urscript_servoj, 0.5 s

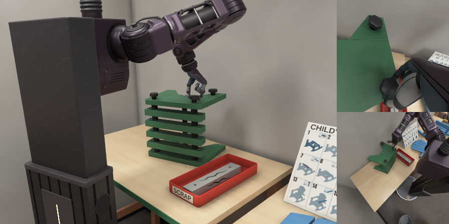R joints 117 40 -131 125 77 -75 137, 424 -164 1043, -15 21 -96, 57 -78 -26, 19, tips 12 17 104, 13 60 105, 6 37 53, -8 35 47, -18 35 42. Torso joints 763. Base. Camera -625 -671 1290, 83 50 -26, 51 -86 -4
servoj([2.0377, 0.6995, -2.2947, 2.1789, 1.3471, -1.3039, 2.3868])
rq_move(195)
set_thumb([0.012, 0.017, 0.104])
set_index([0.013, 0.060, 0.105])
set_middle([0.006, 0.037, 0.053])
set_ring([-0.008, 0.035, 0.047])
set_little([-0.018, 0.035, 0.042])
set_torso([0.763])
set_base([0.000, 0.000, 0.0000])

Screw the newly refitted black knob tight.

servoj([2.0967, 0.5358, -2.4020, 2.0199, 1.7439, -1.2945, 2.9974])
rq_move(242)
set_thumb([0.014, 0.030, 0.102])
set_index([0.015, 0.047, 0.102])
set_ring([-0.009, 0.035, 0.047])
set_base([0.000, 0.000, 0.0002])
